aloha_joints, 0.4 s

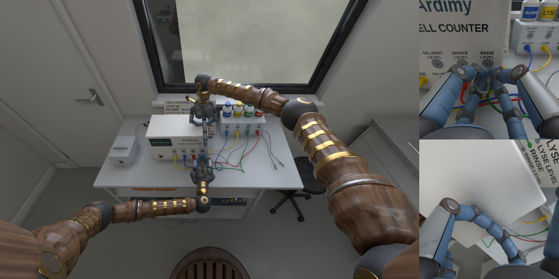R joints 11 77 -90 66 79 -83 138, 788 40 1053, 1 4 -100, 12 -99 -4, 0, tips 0 -9 154, 139 0 163, 0 6 153, -139 0 164. L joints 47 38 -128 96 -55 -78 -119, 657 41 920, 99 2 -14, 12 -71 70, 7, tips 0 14 179, 15 -1 179, 1 -13 179, -12 0 179. Torso joints 507. Base. Head 0 50. Camera 112 1 1747, 64 0 -77, 0 -100 0
[0.825, 0.660, -2.240, 1.681, -0.964, -1.358, -2.085, 0.04, 0.000, 0.014, 0.179, 0.015, -0.001, 0.179, 0.001, -0.013, 0.179, -0.012, 0.000, 0.179, 0.198, 1.341, -1.566, 1.152, 1.374, -1.442, 2.409, 0.00, 0.000, -0.009, 0.154, 0.139, 0.000, 0.163, 0.000, 0.006, 0.153, -0.139, 0.000, 0.164, 0.507, 0.000, 0.000, 0.000, 0.001, 0.874]

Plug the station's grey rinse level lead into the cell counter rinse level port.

[0.829, 0.666, -2.240, 1.686, -0.959, -1.355, -2.085, 0.00, 0.000, 0.007, 0.175, 0.005, 0.000, 0.173, 0.000, -0.002, 0.173, 0.000, 0.000, 0.172, 0.194, 1.330, -1.574, 1.139, 1.369, -1.434, 2.404, 0.00, 0.000, -0.006, 0.156, 0.127, 0.000, 0.172, 0.000, 0.002, 0.152, -0.130, 0.000, 0.170, 0.506, 0.000, 0.000, 0.000, 0.002, 0.874]
